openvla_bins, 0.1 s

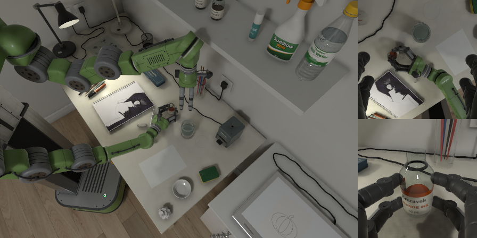R -45 -55 1219, 50 -67 56, 87 43 -25, 34, tips 18 -25 145, 18 25 146, -18 25 146, -18 -25 146. L 36 -108 895, 1 49 87, -10 87 -49, 126, tips 18 71 148, 18 -70 148, -18 -70 148, -18 70 148. Camera 1081, -1 -50 -87

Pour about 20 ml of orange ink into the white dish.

127 131 116 129 126 127 40 128 128 128 128 128 128 128 128 128 128 128 128 126 136 132 128 124 115 245 128 128 128 128 128 128 128 128 128 128 128 128
